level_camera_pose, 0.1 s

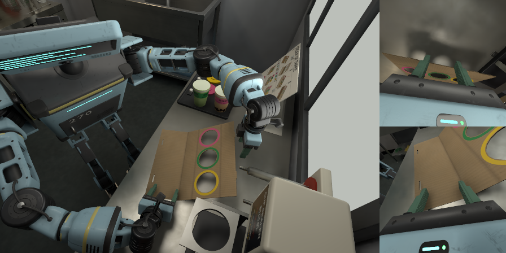R -69 734 294, 21 50 84, 97 0 -24, 75. L 218 607 412, -4 100 1, -10 0 -99, 60. Base. Camera 751, 3 77 64, 100 -3 0
R483683323521550584597500476075 L554652353496600501490500401060 B500500500

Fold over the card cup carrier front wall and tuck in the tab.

R482688323520554582597500476075 L556663353488599502489501401060
